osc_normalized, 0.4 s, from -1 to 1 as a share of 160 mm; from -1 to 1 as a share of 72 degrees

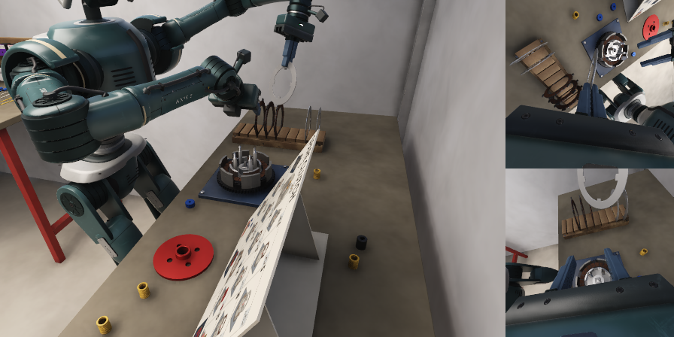R 424 15 221, 1 77 -64, 100 -1 0, 52. L 487 220 294, -14 -37 -92, -65 -67 37, 2. Base. Camera 689 -748 531, -27 81 -52, 95 30 -3

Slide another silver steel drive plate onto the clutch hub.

[0.000, 0.000, 0.000, 0.000, 0.000, 0.000, 0.06, -0.226, -0.512, -0.168, -0.114, 0.112, 0.302, 0.99, 0.000, 0.000, 0.000]
